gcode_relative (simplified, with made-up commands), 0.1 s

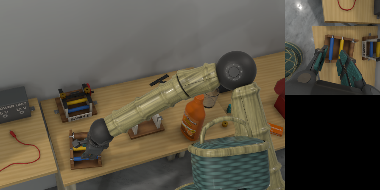R 451 386 121, 28 25 -93, 96 0 29, 37. Camera -385 256 1356, 68 -4 -73, 3 -100 8

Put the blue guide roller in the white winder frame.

G91 G1 X2.0 Y1.6 Z-8.1 A-1.7 B-0.5 C2.7 S37.2
